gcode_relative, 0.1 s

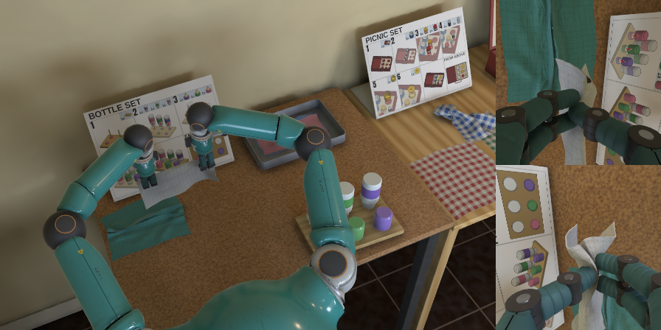R 635 -121 200, 31 -3 -95, -95 5 -31, 0, tips 0 7 141, 12 22 145, -12 22 145. L 634 51 199, 31 -1 -95, 95 -6 31, 0, tips 0 0 140, 12 -7 145, -12 -7 145. Base. Camera -505 200 1405, 63 -26 -73, -43 -90 -6

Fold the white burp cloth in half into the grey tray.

M100 (base) 0.5 -3.0 0.0
